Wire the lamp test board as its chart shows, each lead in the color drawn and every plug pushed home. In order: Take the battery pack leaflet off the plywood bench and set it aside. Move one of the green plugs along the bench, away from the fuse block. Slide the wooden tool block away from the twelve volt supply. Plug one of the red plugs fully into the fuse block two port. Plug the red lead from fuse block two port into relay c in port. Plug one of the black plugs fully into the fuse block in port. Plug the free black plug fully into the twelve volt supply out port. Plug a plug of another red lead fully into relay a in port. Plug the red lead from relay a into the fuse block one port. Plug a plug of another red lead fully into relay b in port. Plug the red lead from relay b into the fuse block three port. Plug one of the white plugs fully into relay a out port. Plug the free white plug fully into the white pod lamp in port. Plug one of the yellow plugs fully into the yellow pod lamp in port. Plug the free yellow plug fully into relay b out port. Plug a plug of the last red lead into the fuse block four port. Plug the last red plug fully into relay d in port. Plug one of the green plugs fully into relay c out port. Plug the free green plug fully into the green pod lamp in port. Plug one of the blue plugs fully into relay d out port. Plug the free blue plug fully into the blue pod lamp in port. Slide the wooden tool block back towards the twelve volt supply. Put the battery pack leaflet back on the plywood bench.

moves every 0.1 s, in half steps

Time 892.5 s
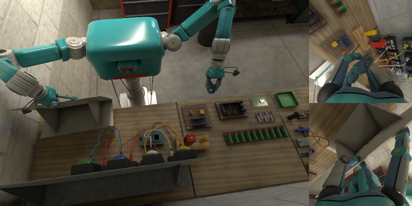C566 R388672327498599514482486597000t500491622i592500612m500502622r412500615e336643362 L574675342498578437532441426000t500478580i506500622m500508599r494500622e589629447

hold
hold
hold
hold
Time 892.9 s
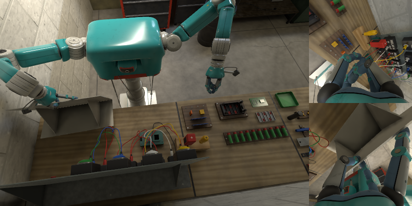C566 R388672327498599514482486597000t500491622i592500612m500501622r412500615e336643362 L574675342498578437532441426000t500478580i506500622m500508598r494500622e589629447

hold
hold
hold
hold
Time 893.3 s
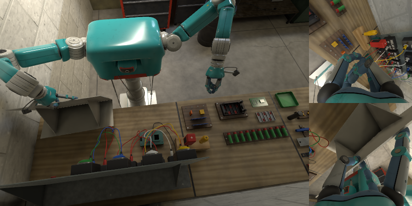C566 R388672327498599514482486597000t500491622i592500612m500501622r412500615e336643362 L574675342498578437532441426000t500478580i506500622m500508598r494500622e589629447

R493508499e496498507
R486520492e492498511
R481528485e492504509
R481528479e493510501
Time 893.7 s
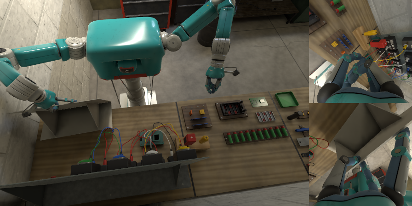C566 R386676325497599514482486597000t500491622i592500612m500501622r412500615e335643364 L574675342498578437531441426000t500478580i506500622m500508599r494500622e589629447

R488522466500498500500e504512487
R497512455e515508476
R504504450500496500500e522504471
R505500449e528496471
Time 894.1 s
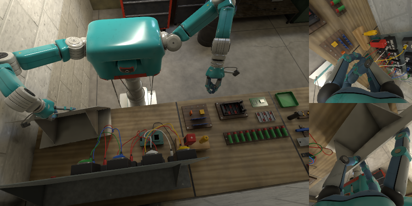C566 R384680314498599514479485597000t500491622i592500612m500501622r412500615e337645359 L574675342498578437532441426000t500478580i506500622m500508598r494500622e589628447

R506498448499496501500e532490473
R506496448499496501500e532492473
R506496448e534492474
R505498449500496500500e535490476
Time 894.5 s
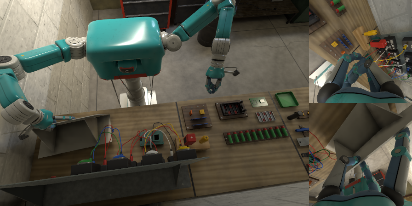C566 R386681304497599514477486596000t500491622i592500612m500501622r412500615e345643353 L574675342498578437532441426000t500478580i506500622m500508598r494500622e589628447

R505498455e534494477
R505496460499498501500
R504496470499498501500
R503496480
